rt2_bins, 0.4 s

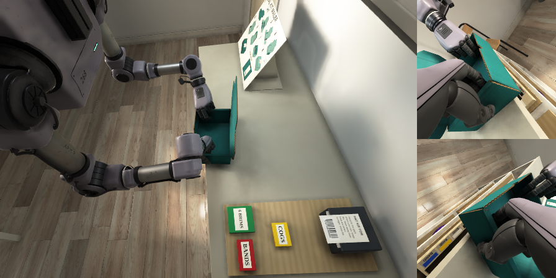R 354 -102 829, 36 -19 -91, -12 96 -25, 4, tips 16 36 124, 21 56 124, 5 53 122, -12 43 56, -28 40 50. L 367 119 839, 33 -8 -94, 9 99 -6, 16, tips 15 -35 122, 22 -67 124, 5 -66 124, -12 -42 59, -28 -39 53. Base. Camera 389 -488 1559, -3 55 -83, 100 -6 -8

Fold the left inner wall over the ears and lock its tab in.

0 128 128 128 128 128 128 255 128 128 128 128 128 128 128 128 128 128 128 128 128 128 128 128 131 131 73 132 127 254 128 125 127 128 130 127 128 130 127 128 128 127 128 128 127 128 128 128
